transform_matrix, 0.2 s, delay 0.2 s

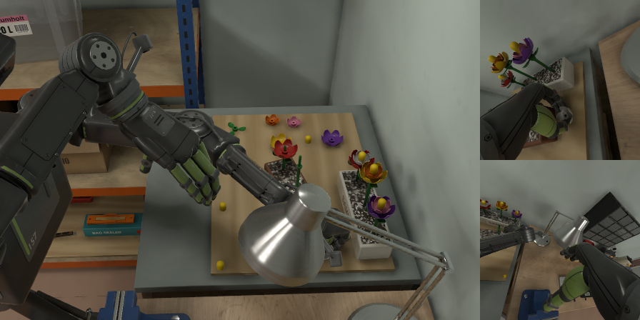R 401 -51 396, 0 1 -100, 97 -25 0, 96, tips 15 -12 123, 21 106 124, 4 106 125, -13 107 122, -28 104 102. L 666 115 33, -9 12 -99, -78 -63 -1, 23, tips 15 -27 124, 24 -66 126, 6 -64 126, -10 -40 66, -21 -39 60. Base. Camera 567 -610 998, -9 71 -70, 99 13 0
right matrix: 0.252 0.968 0.005 0.401 0.968 -0.252 0.006 -0.051 0.007 0.003 -1.000 0.396; gripper: 0.096; thumb: 0.015 -0.012 0.123; index: 0.021 0.106 0.124; middle: 0.004 0.106 0.125; ring: -0.013 0.107 0.122; little: -0.028 0.104 0.102
left matrix: 0.624 -0.777 -0.085 0.666 -0.768 -0.630 0.117 0.115 -0.145 -0.008 -0.989 0.033; gripper: 0.023; thumb: 0.015 -0.027 0.124; index: 0.024 -0.066 0.126; middle: 0.006 -0.064 0.126; ring: -0.010 -0.040 0.066; little: -0.021 -0.039 0.060
base: 0.000 0.000 0.000

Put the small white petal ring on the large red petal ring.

right matrix: 0.252 0.968 0.004 0.401 0.968 -0.252 0.005 -0.051 0.006 0.003 -1.000 0.396
left matrix: 0.624 -0.777 -0.085 0.665 -0.768 -0.630 0.117 0.115 -0.145 -0.008 -0.989 0.033; gripper: 0.007; thumb: 0.016 -0.032 0.123; index: 0.023 -0.063 0.125; middle: 0.006 -0.059 0.124; ring: -0.009 -0.040 0.064; little: -0.021 -0.039 0.058
